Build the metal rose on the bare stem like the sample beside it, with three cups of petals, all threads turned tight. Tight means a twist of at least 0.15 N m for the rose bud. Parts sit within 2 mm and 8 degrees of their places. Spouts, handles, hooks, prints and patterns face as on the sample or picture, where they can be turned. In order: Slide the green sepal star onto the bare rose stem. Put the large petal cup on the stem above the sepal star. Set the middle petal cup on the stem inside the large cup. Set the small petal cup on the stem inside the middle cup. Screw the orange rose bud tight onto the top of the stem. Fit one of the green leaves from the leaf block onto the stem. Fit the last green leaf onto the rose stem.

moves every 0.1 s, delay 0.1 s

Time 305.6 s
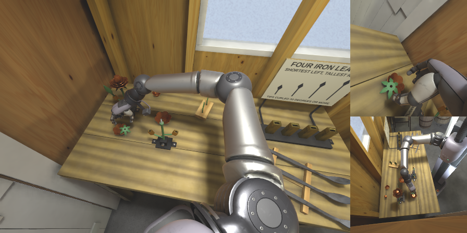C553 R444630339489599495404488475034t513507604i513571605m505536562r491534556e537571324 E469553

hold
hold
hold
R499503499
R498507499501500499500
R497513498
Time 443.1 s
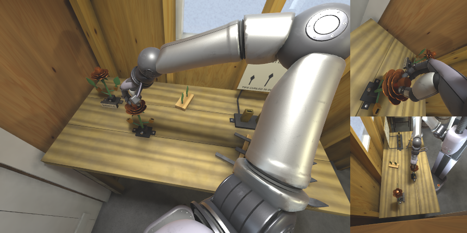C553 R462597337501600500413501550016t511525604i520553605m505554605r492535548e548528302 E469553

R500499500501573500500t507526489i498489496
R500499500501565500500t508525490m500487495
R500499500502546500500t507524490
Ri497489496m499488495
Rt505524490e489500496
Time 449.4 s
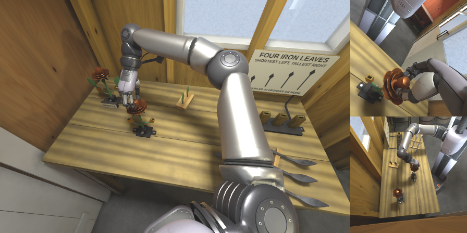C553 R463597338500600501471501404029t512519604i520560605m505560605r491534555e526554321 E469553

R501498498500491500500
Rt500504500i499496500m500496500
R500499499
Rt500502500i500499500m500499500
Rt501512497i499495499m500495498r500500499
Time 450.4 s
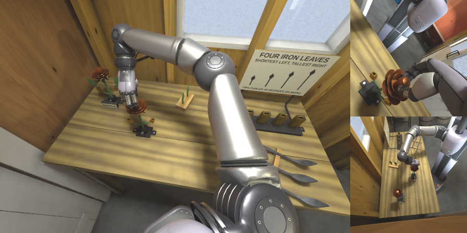C553 R463597338500600500500500400017t513525603i520555605m505555604r491534552e521555321 E469553

R500499498500531500500t504529488i498486496m499487495r500500498
R500499498500553500500t504530486i498485495m500486494r500501498
R500499498500567499500t504530486r500501498e561494497
R500499498500574499500
R500499498499576500500
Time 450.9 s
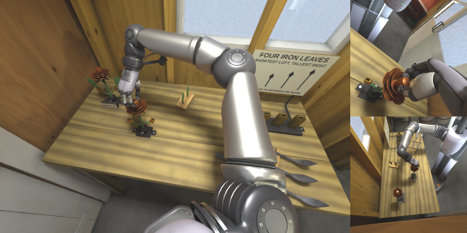C553 R463597338500600501459501409016t513525604i520554605m505554604r491534549e532553321 E469553

R500499498499578501500r500501499
R499499498499578501500
R499499498500576501500e534468472
R498499497500573501500t504529487m499486494r500501499e515452466
R498500497500570501500
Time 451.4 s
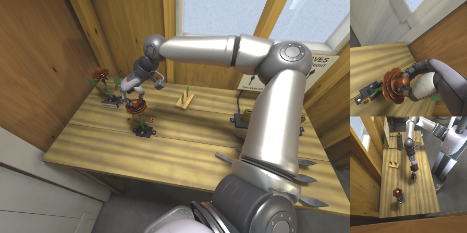C553 R463597338502600501400502497016t512525604i521554605m506554604r491536548e552546314 E469553

R498500497500568501500
R498500498500568501500t505528488i497487496m499487495
R499500499500570501500
R500500500501573500500
R501500501501576500500t508527489i499489496m500487495e409466435
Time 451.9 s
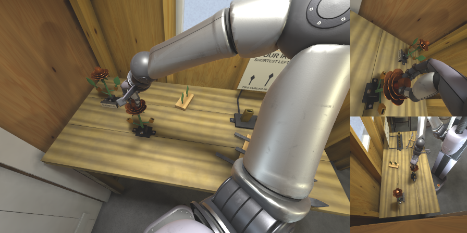C553 R463597337501600499436502577016t510525604i519553605m505555605r491536547e540519294 E469553

R501500501502578499500t509526490
R501500500502579499500t508525490e425502468
R500500500501579499500m499488495
R499500499501578499500t505524490i497489496m499490495e443521500
R499500499500576499500i497490497m499490496e456526517
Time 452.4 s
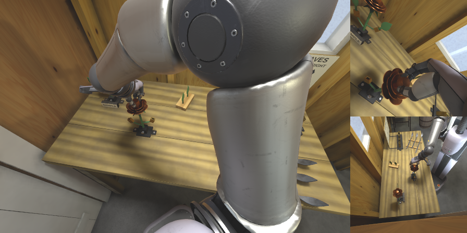C553 R464597339500600499532501595017t513524604i521553605m505554605r491536547e509512277 E469553

R499500498500559499500
Rt506526489i498489496m499489495
R500500498500517499500
Rt509525490
hold
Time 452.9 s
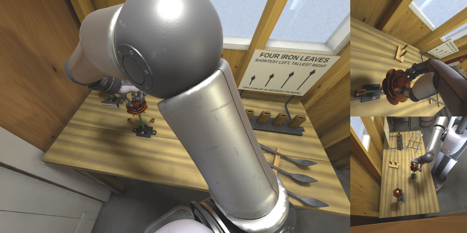C553 R463597338500600500581500559016t510525604i520554605m504555605r491536547e497519280 E469553

hold
R501500499500523500500t510526489i497488496m501488495e491511510
R501500499500546500500
R501500499500565500500
R500500500500569500500e480535530
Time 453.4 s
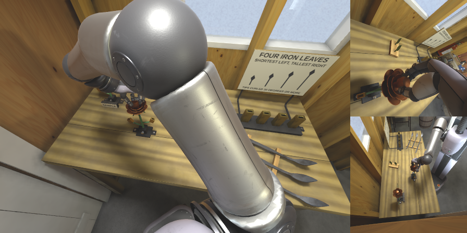C553 R463597338500600500593500536016t510525604i520554605m506554604r491536547e495522283 E469553

R500499500499553499500
Rt513525490m499490496
R500499502500515500500t514523490
Rt515521491m499493497
Rt515519492m499496498
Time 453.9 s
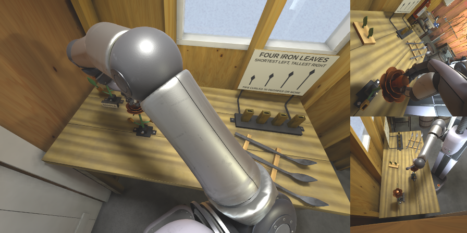C553 R463597337500600499598500482012t508528603i519555605m505550603r491536547e490531291 E469553

Rt514518493i498487496
Rt511513496i499490497m500499500
Rt504504499i500496499
Rt500499500i500501500m500501500
Rt500498500i499502500m500502500
Rt501497500i499503500m500504500
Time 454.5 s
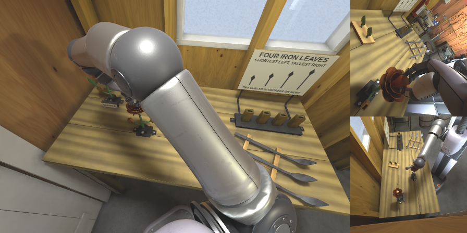C553 R463597337500600500598500480015t507526603i520557606m505550603r491536547e490531291 E469553

Rt502497500i500504500m501504500
R500500501500499500500i500502500
Rt501499500i501500500m500502500
Rt502496500i500501500m500503500r500499502
R500499499t503496501i500501500m500505501r500498505
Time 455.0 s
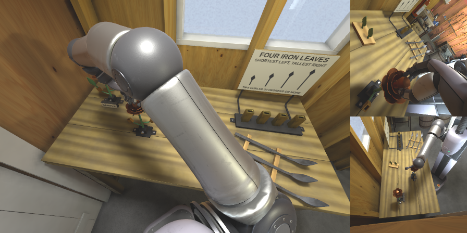C553 R463597338500600500598500481023t509522603i520560606m505556604r491536547e490531291 E469553

R500499498500496500500r500498506
R500499498501478500500r500499505
R500499498501456500500t501500501m500501501r500500504
R500499498501438501500t501500500r500500502e518468473
R500498497500428500500
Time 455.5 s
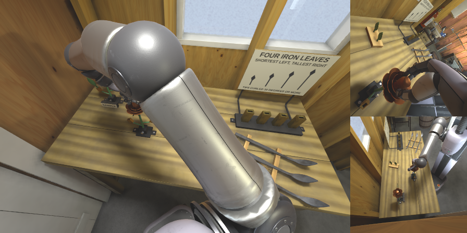C553 R463597338500600500600500506030t512518605i520561606m505561605r491534554e490528288 E469553

R500498498500424500500r500500501e537464477
R500499498500423500500
R499499498500423500500
R499499498500423500500e556477496
R498499497500423501500
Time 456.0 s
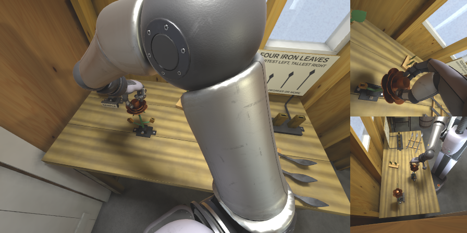C553 R464597338500600499549500587030t512518604i520561606m505561605r491534556e503515279 E469553

R499500497500423501500e569492519
R499500497500424501500
R499500497501424501500
R499499498501427501500e586540557
R498499499501429501500
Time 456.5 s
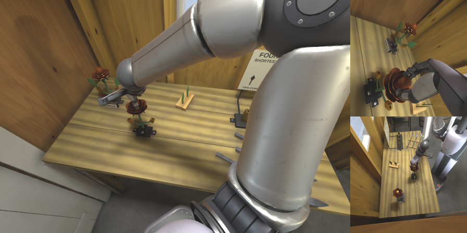C553 R463597337501600499461502592030t512518604i520561606m505561605r491534556e529513287 E469553

R500499501501432502500e573578564
R501498503501433502500
R502498503501432502500
R502498502501429502500
R501498500501436502500
